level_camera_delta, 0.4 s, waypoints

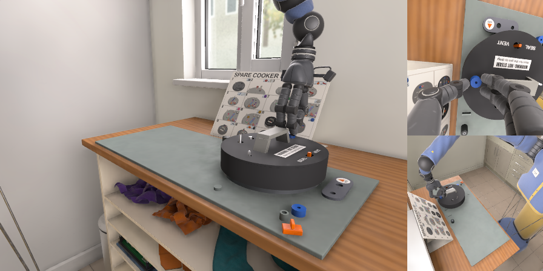R 244 168 677, -11 99 -12, -66 -16 -73, 23, tips 0 -24 177, 15 22 178, -15 22 178. Base. Camera 278, 0 27 96, 100 1 0

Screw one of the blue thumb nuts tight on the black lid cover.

R497500500503397498499t500501500i500500500m500500500 B500500500
